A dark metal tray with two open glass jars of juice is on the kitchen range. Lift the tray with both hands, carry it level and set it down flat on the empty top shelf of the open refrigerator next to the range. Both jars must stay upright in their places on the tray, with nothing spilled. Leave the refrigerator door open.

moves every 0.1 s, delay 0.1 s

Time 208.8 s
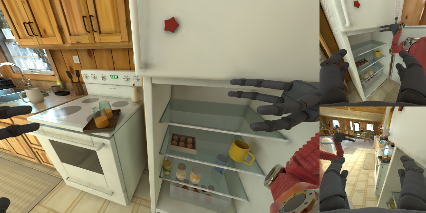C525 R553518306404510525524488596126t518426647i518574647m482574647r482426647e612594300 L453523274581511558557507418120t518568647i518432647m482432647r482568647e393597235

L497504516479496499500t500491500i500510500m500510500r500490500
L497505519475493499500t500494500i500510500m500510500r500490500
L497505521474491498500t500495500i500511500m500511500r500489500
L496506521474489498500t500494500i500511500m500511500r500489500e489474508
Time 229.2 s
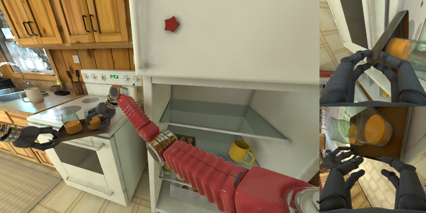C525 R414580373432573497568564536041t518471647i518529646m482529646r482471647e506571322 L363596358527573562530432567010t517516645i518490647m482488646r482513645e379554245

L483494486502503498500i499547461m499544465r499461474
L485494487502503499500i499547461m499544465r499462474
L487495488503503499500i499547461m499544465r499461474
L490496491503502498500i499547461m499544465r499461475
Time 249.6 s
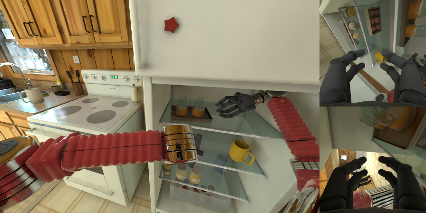C525 R584559374409540511541589519027t518479646i518521646m482521647r482479647e624577298 L535579327538570561538428559039t519528646i518473646m482473646r482527647e431544281

hold
hold
R501499499
hold
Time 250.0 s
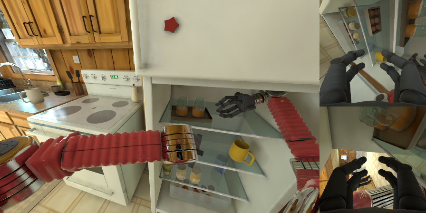C525 R584559374409540511541589519027t518479646i518521646m482521647r482479647e624577298 L535579327538570561538428559039t519528646i518473646m482473646r482527647e431544281

hold
hold
hold
hold
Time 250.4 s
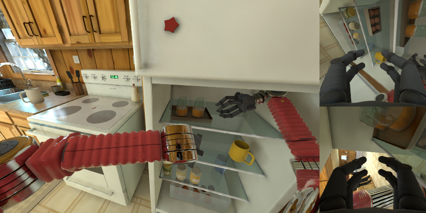C525 R584559374409540511541589519027t518479646i518521646m482521647r482479647e624577298 L535579327538570561538428559039t519528646i518473646m482473646r482527647e431544281

hold
hold
hold
hold
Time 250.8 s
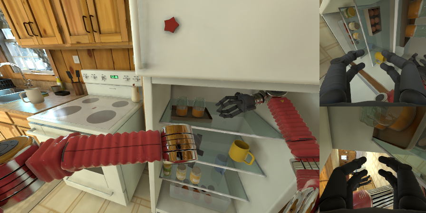C525 R584559374409540511541589519027t518479646i518521646m482521647r482479647e624577298 L535579327538570561538428559039t519528646i518473646m482473646r482527647e431544281

hold
hold
hold
hold
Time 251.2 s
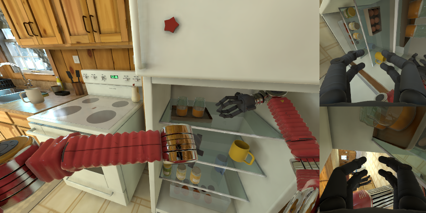C525 R584559374409540511541589519027t518479646i518521646m482521647r482479647e624577298 L535579327538570561538428559039t519528646i518473646m482473646r482527647e431544281

done
